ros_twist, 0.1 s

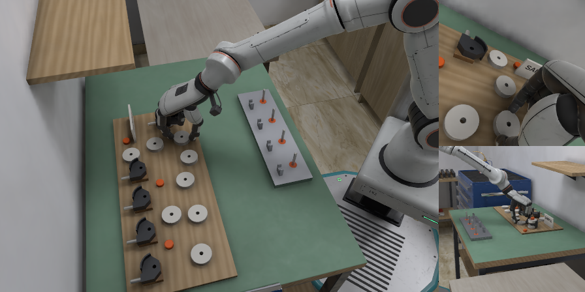R 361 -602 32, 0 0 -100, 46 -89 0, 24, tips 21 35 176, 22 98 178, 9 61 96, -14 57 86, -30 57 77. Base. Camera 889 -112 827, -53 -36 -77, -55 84 -1

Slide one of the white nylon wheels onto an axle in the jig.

twist: {linear: {x: 0.001, y: -0.002, z: 0.079}, angular: {x: 0.00, y: 0.00, z: 0.00}}
gripper: {position: 0.009}
thumb: {thumb_x: 0.000, thumb_y: 0.000, thumb_z: 0.000}
index: {index_x: 0.000, index_y: 0.000, index_z: 0.000}
middle: {middle_x: 0.000, middle_y: -0.001, middle_z: -0.015}
ring: {ring_x: 0.001, ring_y: 0.002, ring_z: -0.013}
little: {little_x: 0.001, little_y: 0.002, little_z: -0.010}
cmd_vel: {linear: {x: 0.000, y: 0.000}, angular: {z: 0.00}}
